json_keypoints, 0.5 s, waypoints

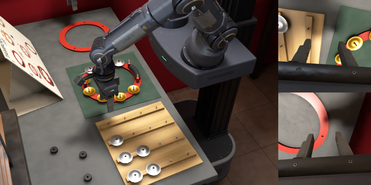R 430 -402 911, 0 0 -100, 21 -98 0, 44. L 468 217 884, 0 -1 -100, 9 -100 1, 56. Camera 681 1041 1766, -27 -66 -70, -93 37 0
{"right": {"points": [429.9, -401.7, 1031.0, 423.4, -370.4, 911.0, 437.0, -433.2, 911.1]}, "left": {"points": [467.9, 217.4, 1004.3, 471.5, 178.7, 884.5, 464.3, 254.8, 884.1]}}

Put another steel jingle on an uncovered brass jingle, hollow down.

{"right": {"points": [430.0, -401.5, 1031.1, 423.5, -370.3, 911.1, 437.1, -433.1, 911.2]}, "left": {"points": [474.1, 330.5, 989.0, 476.3, 292.4, 869.0, 471.8, 368.7, 869.0]}}
